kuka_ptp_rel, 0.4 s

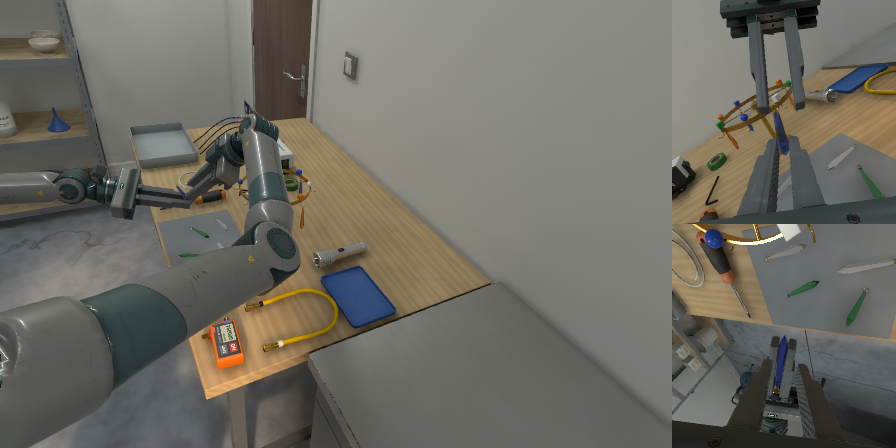R joints 70 -7 -58 60 -87 83 93, 603 257 167, -32 62 -72, -63 -70 -34, 30. L joints 0 61 -18 120 -114 12 -29, 599 290 118, 78 -59 -20, -62 -72 -32, 13. Torso joints 756. Base. Camera 139 -559 726, 65 49 -58, 65 -75 10

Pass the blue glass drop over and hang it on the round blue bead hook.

R: PTP_REL {A1 2.02, A2 10.39, A3 -1.60, A4 19.94, A5 -6.48, A6 0.08, A7 12.58}
L: PTP_REL {A1 13.30, A2 -2.75, A3 -4.36, A4 -5.76, A5 3.91, A6 15.30, A7 6.22}
L: GRIP(11.7)
